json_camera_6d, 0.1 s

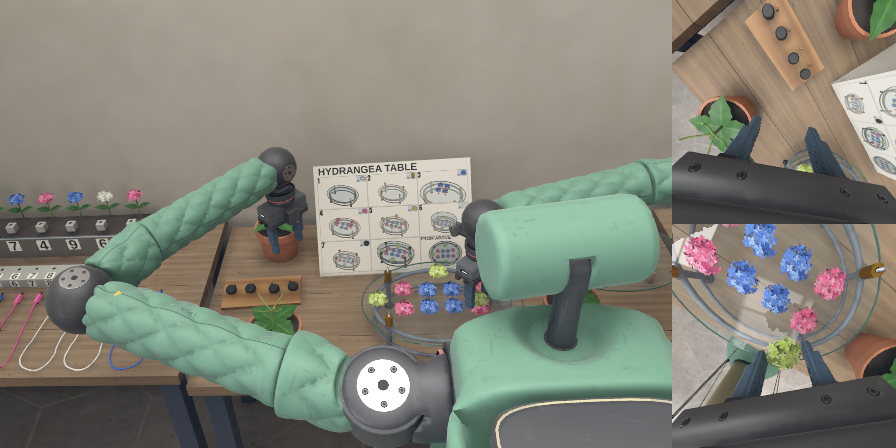R 314 159 1434, 7 80 59, 73 -45 51, 47. L -116 42 1539, 7 80 59, 74 -44 51, 60. Camera 1168, -7 -80 -59
{"right": {"position": [0.314, 0.159, 1.434], "rotation": [-0.679, -0.395, 0.619, 0.731, -0.449, 0.514], "gripper": 0.047}, "left": {"position": [-0.116, 0.042, 1.539], "rotation": [-0.672, -0.400, 0.623, 0.737, -0.442, 0.512], "gripper": 0.060}}

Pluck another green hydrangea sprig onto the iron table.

{"right": {"position": [0.269, 0.186, 1.436], "rotation": [-0.680, -0.397, 0.617, 0.730, -0.447, 0.517], "gripper": 0.044}, "left": {"position": [-0.115, 0.042, 1.539], "rotation": [-0.672, -0.400, 0.624, 0.737, -0.442, 0.511], "gripper": 0.060}}
